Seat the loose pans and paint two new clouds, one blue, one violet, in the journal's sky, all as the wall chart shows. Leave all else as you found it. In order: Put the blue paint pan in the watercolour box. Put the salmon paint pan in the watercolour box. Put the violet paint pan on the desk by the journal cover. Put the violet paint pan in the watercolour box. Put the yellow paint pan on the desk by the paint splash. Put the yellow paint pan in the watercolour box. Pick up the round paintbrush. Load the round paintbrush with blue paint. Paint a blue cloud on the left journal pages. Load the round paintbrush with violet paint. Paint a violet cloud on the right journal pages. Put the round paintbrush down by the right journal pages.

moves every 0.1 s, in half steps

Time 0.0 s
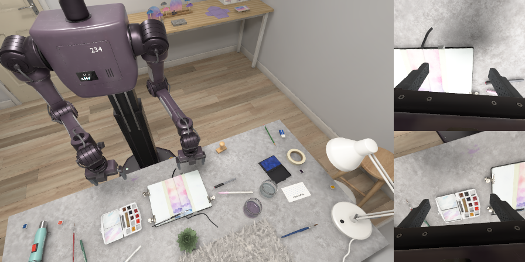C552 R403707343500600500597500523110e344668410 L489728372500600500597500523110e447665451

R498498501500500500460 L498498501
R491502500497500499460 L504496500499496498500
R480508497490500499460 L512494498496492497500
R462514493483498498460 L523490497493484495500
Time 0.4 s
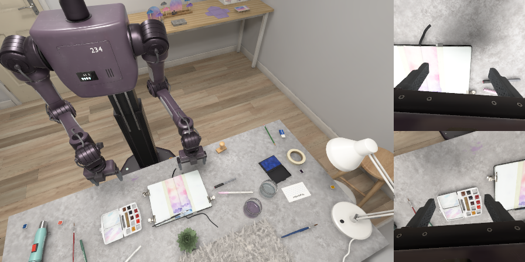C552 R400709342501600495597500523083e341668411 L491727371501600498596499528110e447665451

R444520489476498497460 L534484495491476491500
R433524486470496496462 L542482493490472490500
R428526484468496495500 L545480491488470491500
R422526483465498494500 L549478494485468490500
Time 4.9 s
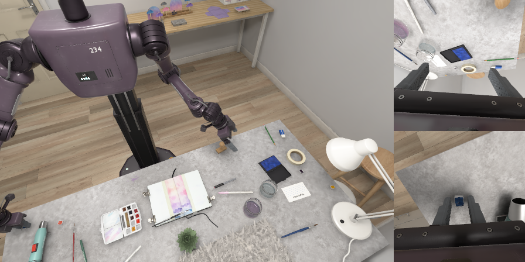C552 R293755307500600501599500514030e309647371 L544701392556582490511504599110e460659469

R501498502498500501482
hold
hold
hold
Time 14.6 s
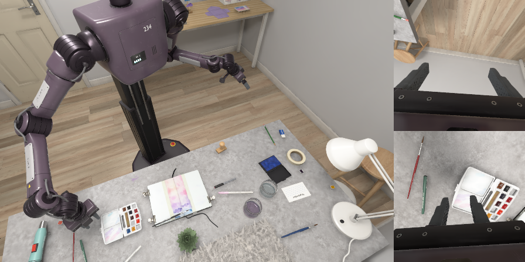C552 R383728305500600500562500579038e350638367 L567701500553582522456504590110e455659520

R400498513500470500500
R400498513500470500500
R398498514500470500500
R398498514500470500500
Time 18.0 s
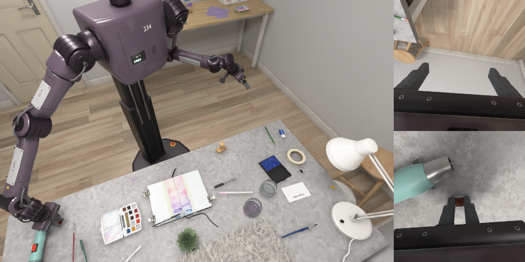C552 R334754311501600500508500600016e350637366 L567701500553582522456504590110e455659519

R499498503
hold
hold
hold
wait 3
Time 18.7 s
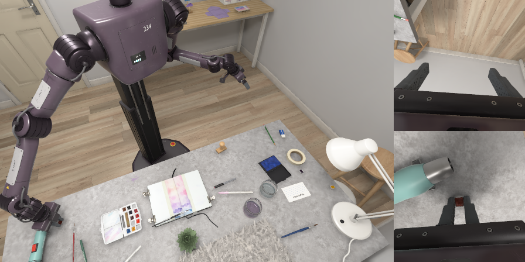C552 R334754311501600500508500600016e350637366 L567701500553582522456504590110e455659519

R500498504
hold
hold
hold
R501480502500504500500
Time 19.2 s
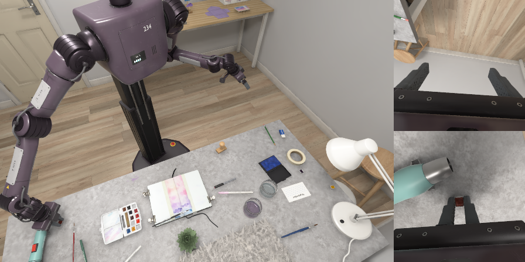C552 R334755311501600500508500600016e350637366 L567701500553582522456504590110e455659519

R501460502500508500500
R499434503500510500500
R502414504500514500500
R521408505500520500500
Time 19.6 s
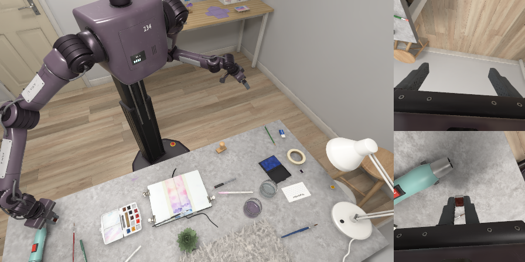C552 R334741311500600499516501599016e339629372 L567701500553582522456504590110e455659519

R545412503500524500500e464470531
R572440502502528499500
R595472503502530499500
R607490501500530500500
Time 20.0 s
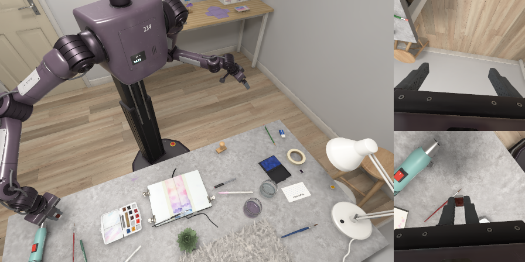C552 R348728311500600500536500593016e335627376 L567701501553582522456504590110e456659520

R610496502499530498500
R608498503499528498500
R607498504500528500500
R607498504502528499500
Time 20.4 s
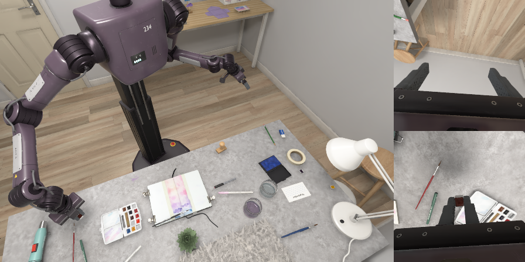C552 R373728311500600499556501583016e341634374 L567701500553582522456504590110e456659520

R608498503501528497500e542528473
R607498504499528498500e542520468
R607498504500530500500e544512460
R607498504500530500500e549508455
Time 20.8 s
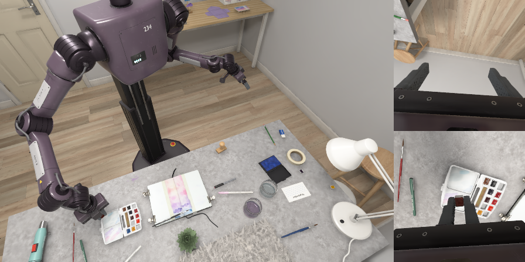C552 R397728311500600500573500568016e351639366 L567701500553582522456504590110e455659520

R604498503499528498500e555510459
R597510502496530500500e556520474
R587526501489530501500
R555548497480524504500
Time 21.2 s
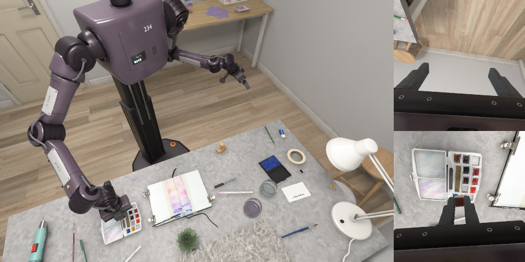C552 R419731311499600496587503550016e364644360 L568701500552582522456504590110e455659520

R523564497473520508500
R501564497474516507500
R495556498479510507500
R495544498487504505500
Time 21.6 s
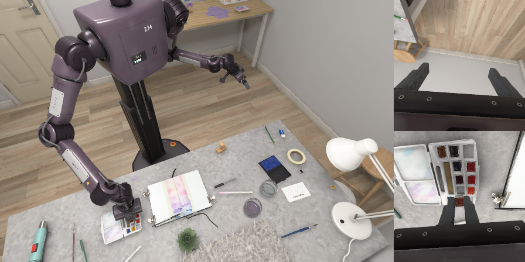C552 R422745310491597479591516537016e366649364 L567701501553582522456504590110e455659520

R497530499
R498516501
hold
hold
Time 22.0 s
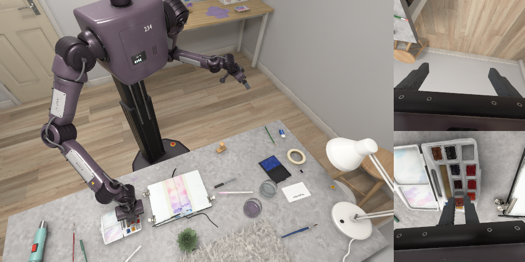C552 R422749310491597477591518537016e367650365 L568701500552582522456504590110e455659520

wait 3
R498498501
hold
R498498501
hold
hold
R498504501
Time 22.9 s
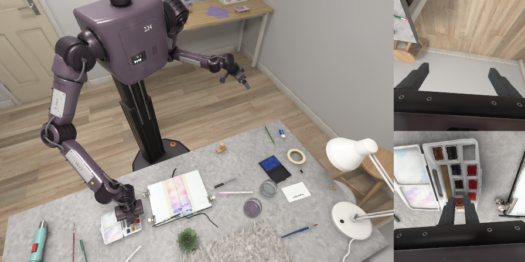C552 R421749310491597477591518537016e367649365 L568701500553582522456504590110e455659520

R496508500
R498506501
R499504503
R500502504
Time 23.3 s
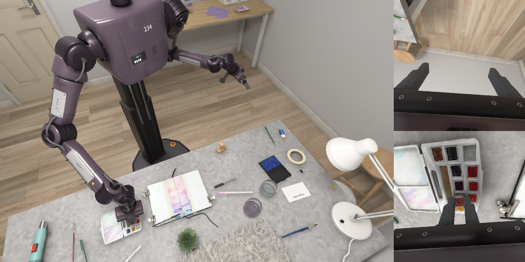C552 R421751310491597477591518537016e368650365 L568701500553582522456504590110e455659520

R500500504502500499500
R500500504512500493500
R499502503524500489500
R500502500530500488500
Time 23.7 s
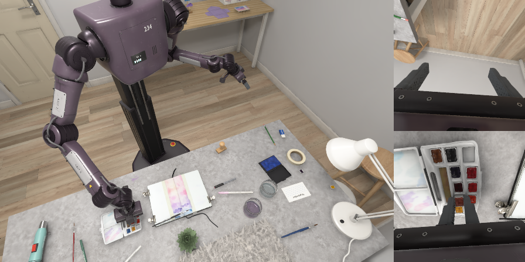C552 R421751310495599486592510538016e370650364 L568701501553582522456504590110e455659520

R500502500528500489500
R500502500517500493500
R499504503505500497510
R499502503500500500506
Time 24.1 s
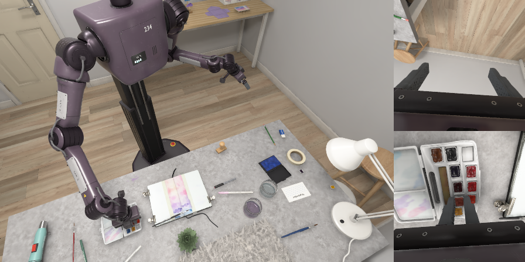C552 R421753310500600500592500539016e375650362 L568701500552582522456504590110e455659520

hold
R499498503
hold
hold
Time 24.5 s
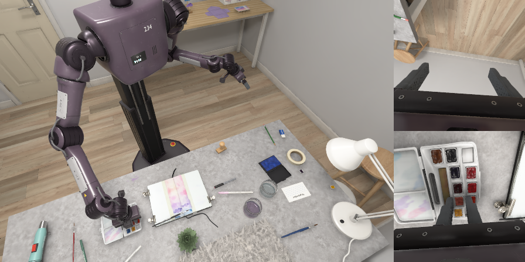C552 R421753310500600500592500539022e375650362 L568701500553582522456504590110e455659520

hold
hold
R498482501
R498462501
R499438503
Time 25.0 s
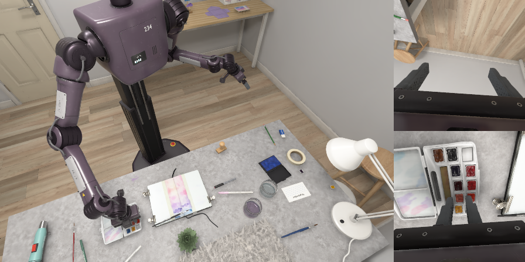C552 R421749310500600500592500539022e373650362 L568701500553582522456504590110e455659520

R498418501
R497410499492502498500
R496414497483502498500
R496436500483502498500
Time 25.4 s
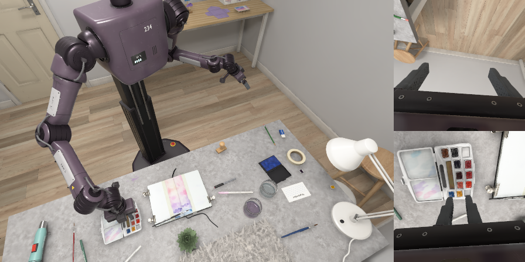C552 R421730309501600493592502538022e364646362 L568701500553582522456504590110e455659520

R496462500487502498500
R498482501493500499500
R500494500
hold
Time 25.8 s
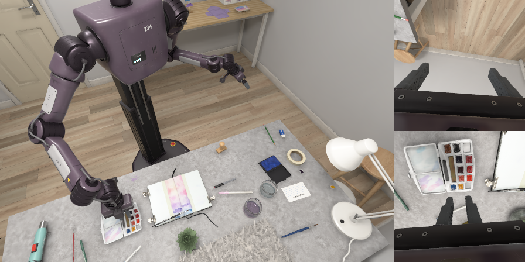C552 R420725309502599487593503537022e360644363 L567701500553582522456504590110e455659520

hold
hold
B504501504
B511504512
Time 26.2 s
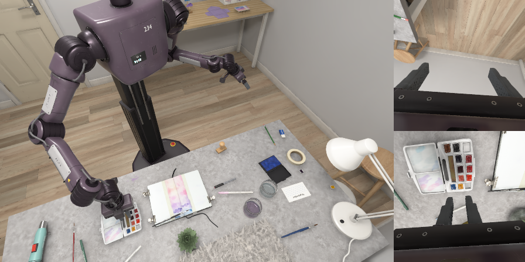C552 R421725309502599487593503538022e361644363 L567701501553582522455504589110e456659519

B520508521
B527511530
B534514537
B540517543
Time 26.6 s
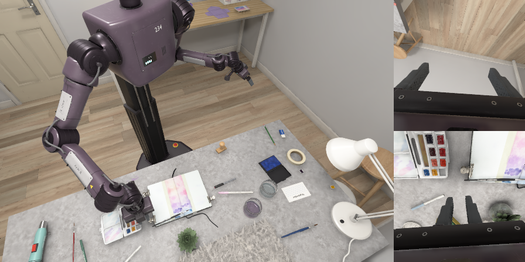C552 R446725305503599487589503546022e381644353 L575701509550582527448504585110e462659518

B545520549
B548522554
B551523557
B553524559
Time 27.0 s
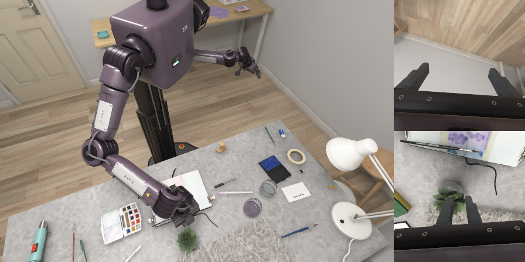C552 R493726304505599488580503560022e421644341 L587701526545582535435504575110e474659516

B554524560
B554524560
B552523558
B549522555
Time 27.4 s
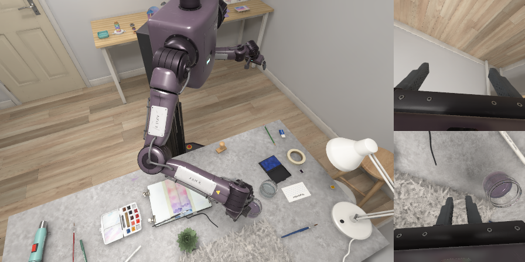C552 R546726312507599489568503573022e468644335 L597701548538582543422504562110e487659517

B545520550
B541518545
B535515539
B529512532
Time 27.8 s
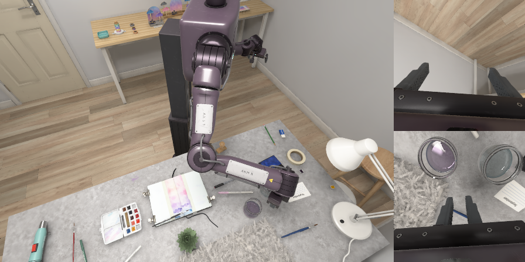C552 R585725325509599490557503582022e504644337 L602702566531582547414504550110e497659519

B522509524
B514506516
B506502507
hold
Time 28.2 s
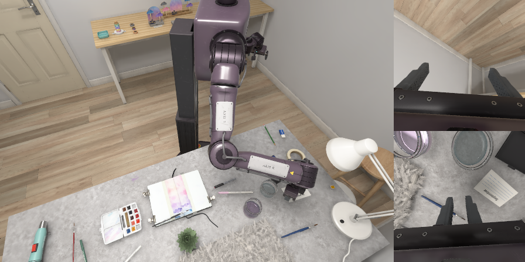C552 R599725331509599490552504585022e517644338 L603702573529582549411504546110e501659520

hold
hold
hold
hold
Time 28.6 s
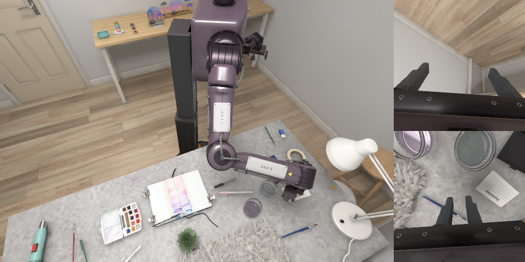C552 R597726331509599491552503585022e517644338 L602701572529582549411504546110e501659521

hold
hold
hold
hold
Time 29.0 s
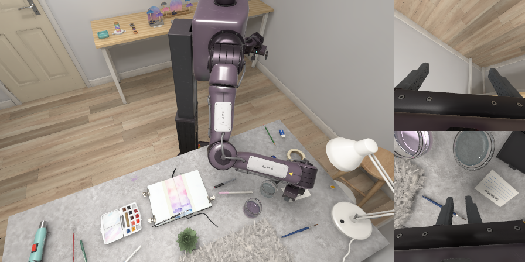C552 R598725331509599491552503585022e517644338 L603701572529582549411504546110e501659521

R504498516499504498516
R510500535496506497500
R516500559494510494500
R522500579493514492500
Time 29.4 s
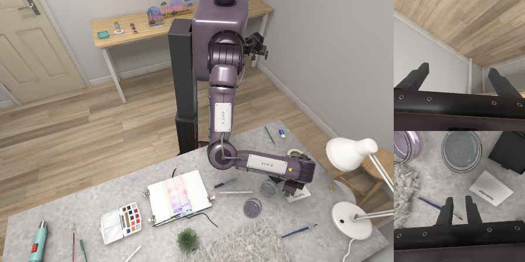C552 R600726338511599488557504582027e517647341 L603701572529582549411504546110e501659521

R525500591491518491500
R530500597491518491500
R528502598491518491500
R528502598492520489500
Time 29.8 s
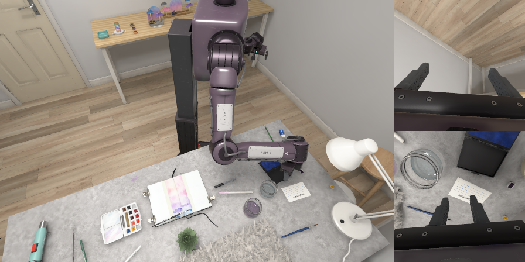C552 R607726359515597479568505573038e521655351 L603701572529582549411504546110e501659521

R530500597492520489500
R527500597491518491500
R528500598491518491500
R528502598493518490500
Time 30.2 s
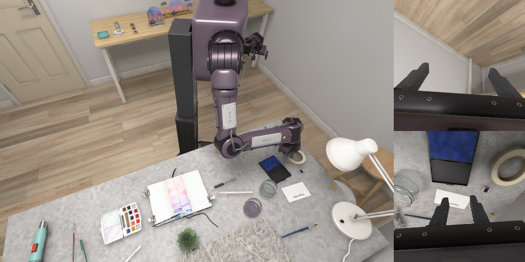C552 R613727381518594470578505562038e528660360 L603701572529582549411504546110e501659521

R527500597492518489500
R527500597492518489500
R527500597493518490500
R527504592493518490500
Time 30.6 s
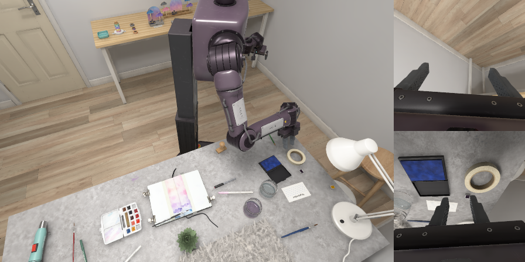C552 R620727403520590461587502550038e542661369 L603701572529582549411504546110e501659521

R523528567491518491500
R518552533492514493500
R520548482497508495500
R526532438e521484484
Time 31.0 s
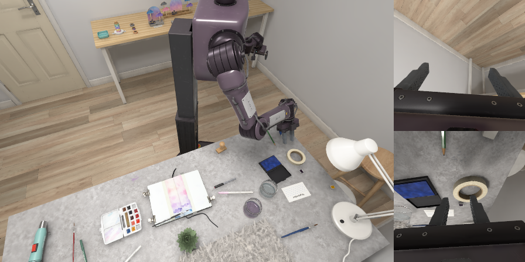C552 R625736411520586453592500540038e553659377 L603702573529582549411504546110e501659521

R529524419e517484473
R530522418
R531522422
R530520425
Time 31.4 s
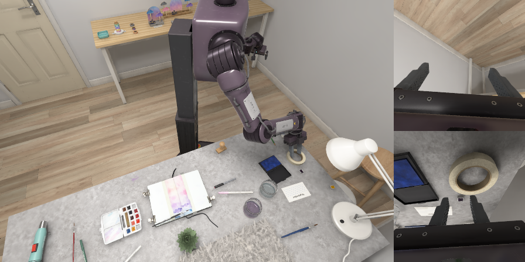C552 R633741393520587454592500540038e556655371 L603701572529582549411504546110e501659521

R529518423500500500500
R526518427
R521514443
R514510458
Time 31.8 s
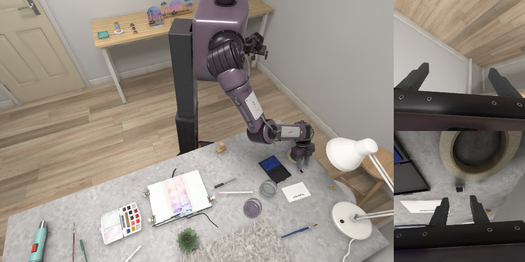C552 R639746378520587454592500540038e559652368 L603701572529582549411504546110e501659520

R507502480
hold
hold
hold
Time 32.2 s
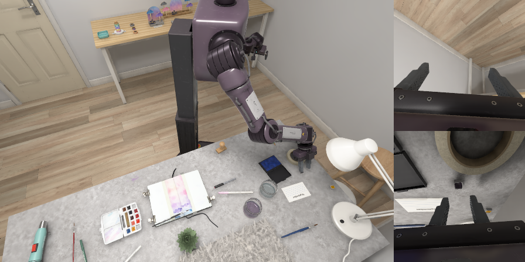C552 R640746375520587454592500540038e560652368 L603701572529582549411504546110e501659520

R497510499500498500492
R497522499
R500526500500498500500
R500526500500496500500
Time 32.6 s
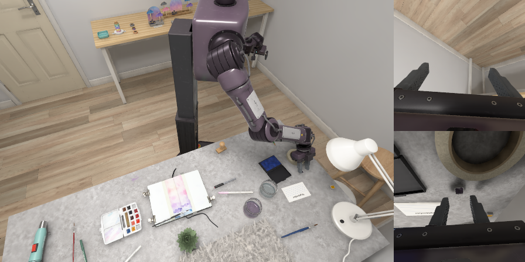C552 R640750375520587454591500541034e561652371 L603701572529582549411504546110e501659520

R498520501
R497514499
hold
hold
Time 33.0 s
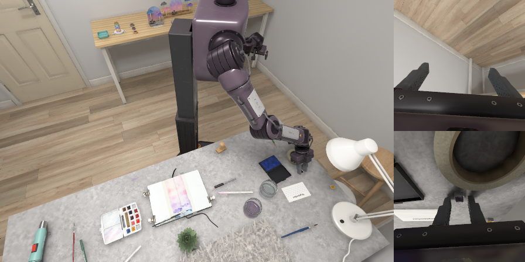C552 R640754375521587455591500542030e562652373 L603701572529582549411504546110e501659520

hold
R499500498500500500482
hold
hold
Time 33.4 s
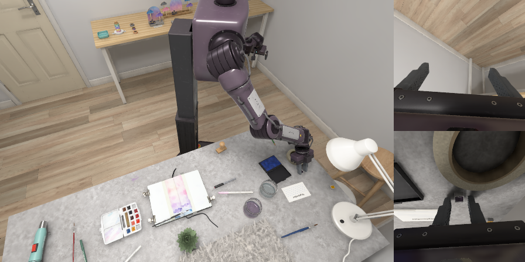C552 R640754375521587455591500542026e562652373 L603702572529582549411504546110e501659520

hold
hold
R497498499
hold
R497498499500500500495
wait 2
R497484499
